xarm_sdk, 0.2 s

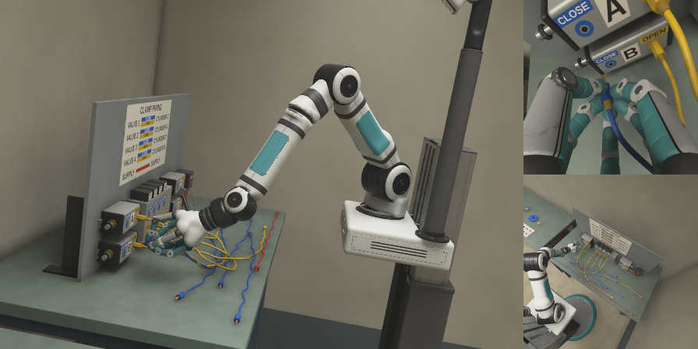R 651 316 90, 82 2 -57, -56 -18 -81, 7, tips 0 -21 143, 10 -3 144, 5 5 142, -5 5 143, -10 -3 144. Base. Camera 285 1620 565, 9 -98 -19, -98 -12 15
arm.set_servo_cartesian([651.1, 316.4, 90.2, -125.1, -7.8, -83.5])
arm.set_gripper_position(37)
arm.move_thumb(0.0, -20.6, 142.9)
arm.move_index(9.6, -3.3, 144.3)
arm.move_middle(4.6, 4.9, 142.1)
arm.move_ring(-4.8, 5.2, 142.5)
arm.move_little(-10.0, -3.0, 144.4)
base.move(0.0, 0.0, 0.0)

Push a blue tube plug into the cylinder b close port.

arm.set_servo_cartesian([664.6, 312.9, 64.5, -115.6, -1.7, -88.3])
arm.set_gripper_position(116)
arm.move_thumb(0.0, 1.5, 127.9)
arm.move_index(-26.5, 8.7, 108.2)
arm.move_middle(-16.2, -22.2, 108.5)
arm.move_ring(16.0, -22.2, 108.7)
arm.move_little(26.0, 9.0, 109.4)
base.move(0.2, 0.0, 0.0)
